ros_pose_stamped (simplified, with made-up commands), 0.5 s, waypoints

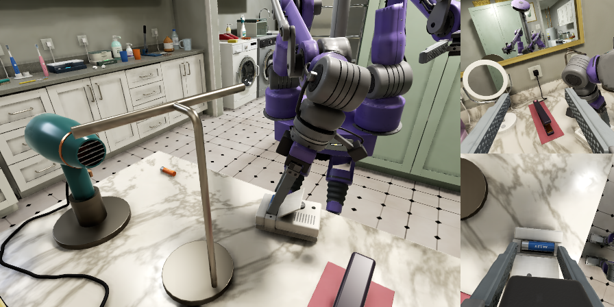R 564 18 877, 7 -32 -94, -99 -13 -2, 58. L 445 251 1134, 93 -37 -7, -38 -92 -14, 80. Camera 974 143 1205, -77 -43 -47, -47 88 -4
right_pose: {position: {x: 0.5645, y: 0.0177, z: 0.8769}, orientation: {x: 0.740, y: -0.651, z: 0.133, w: 0.100}}
right_gripper: {position: 0.0578}
left_pose: {position: {x: 0.4449, y: 0.2513, z: 1.1341}, orientation: {x: 0.707, y: -0.188, z: 0.677, w: 0.081}}
left_gripper: {position: 0.0800}

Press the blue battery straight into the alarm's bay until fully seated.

right_pose: {position: {x: 0.5697, y: 0.0128, z: 0.8846}, orientation: {x: 0.751, y: -0.659, z: 0.030, w: -0.039}}
right_gripper: {position: 0.0156}
left_pose: {position: {x: 0.4447, y: 0.2510, z: 1.1342}, orientation: {x: 0.707, y: -0.188, z: 0.677, w: 0.081}}
